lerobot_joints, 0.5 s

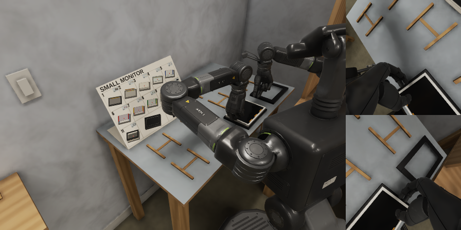R joints 92 46 -72 103 89 -110 121, 455 -199 78, -28 48 -83, 31 -77 -55, 25, tips 15 27 125, 23 67 126, 6 67 125, -10 40 66, -22 39 60. L joints 105 17 -88 107 -77 92 19, 388 -30 74, 13 -56 -82, 29 -77 57, 25, tips 15 -27 124, 24 -66 125, 6 -67 125, -10 -40 66, -21 -39 59. Torso joints 221. Base. Camera -223 548 706, 73 -30 -62, -43 -90 -7
{"right_j1.pos": 91.6, "right_j2.pos": 46.5, "right_j3.pos": -72.1, "right_j4.pos": 102.9, "right_j5.pos": 88.9, "right_j6.pos": -110.0, "right_j7.pos": 121.0, "right_grip.pos": 26, "right_thumb_x.pos": 14.7, "right_thumb_y.pos": 26.9, "right_thumb_z.pos": 124.5, "right_index_x.pos": 23.2, "right_index_y.pos": 67.3, "right_index_z.pos": 125.8, "right_middle_x.pos": 6.1, "right_middle_y.pos": 66.6, "right_middle_z.pos": 125.2, "right_ring_x.pos": -9.8, "right_ring_y.pos": 39.9, "right_ring_z.pos": 66.1, "right_little_x.pos": -21.6, "right_little_y.pos": 39.2, "right_little_z.pos": 59.8, "left_j1.pos": 104.6, "left_j2.pos": 16.7, "left_j3.pos": -88.1, "left_j4.pos": 106.6, "left_j5.pos": -77.1, "left_j6.pos": 92.4, "left_j7.pos": 18.6, "left_grip.pos": 26, "left_thumb_x.pos": 15.0, "left_thumb_y.pos": -26.9, "left_thumb_z.pos": 124.5, "left_index_x.pos": 23.8, "left_index_y.pos": -66.4, "left_index_z.pos": 125.1, "left_middle_x.pos": 6.4, "left_middle_y.pos": -66.8, "left_middle_z.pos": 125.1, "left_ring_x.pos": -9.7, "left_ring_y.pos": -39.8, "left_ring_z.pos": 66.4, "left_little_x.pos": -20.9, "left_little_y.pos": -39.4, "left_little_z.pos": 59.3, "t1.pos": 221.0, "forward.pos": 0.0, "left.pos": 0.0, "turn_left.pos": 0.0}

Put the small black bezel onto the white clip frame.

{"right_j1.pos": 102.3, "right_j2.pos": 48.2, "right_j3.pos": -85.6, "right_j4.pos": 99.3, "right_j5.pos": 84.5, "right_j6.pos": -102.5, "right_j7.pos": 95.9, "right_grip.pos": 33, "right_thumb_x.pos": 14.7, "right_thumb_y.pos": 23.0, "right_thumb_z.pos": 124.5, "right_index_x.pos": 23.3, "right_index_y.pos": 70.2, "right_index_z.pos": 125.8, "right_middle_x.pos": 6.1, "right_middle_y.pos": 70.4, "right_middle_z.pos": 125.1, "right_ring_x.pos": -9.9, "right_ring_y.pos": 39.9, "right_ring_z.pos": 66.2, "right_little_x.pos": -21.4, "right_little_y.pos": 39.2, "right_little_z.pos": 59.9, "left_j1.pos": 109.3, "left_j2.pos": 30.6, "left_j3.pos": -89.8, "left_j4.pos": 111.1, "left_j5.pos": -75.9, "left_j6.pos": 101.4, "left_j7.pos": -9.8, "left_grip.pos": 25, "left_thumb_x.pos": 15.2, "left_thumb_y.pos": -27.0, "left_thumb_z.pos": 124.5, "left_index_x.pos": 24.1, "left_index_y.pos": -66.8, "left_index_z.pos": 125.4, "left_middle_x.pos": 6.4, "left_middle_y.pos": -66.9, "left_middle_z.pos": 125.0, "left_ring_x.pos": -9.7, "left_ring_y.pos": -39.9, "left_ring_z.pos": 65.8, "left_little_x.pos": -21.5, "left_little_y.pos": -39.6, "left_little_z.pos": 59.1, "t1.pos": 221.6, "forward.pos": -0.1, "left.pos": -0.1, "turn_left.pos": 0.0}
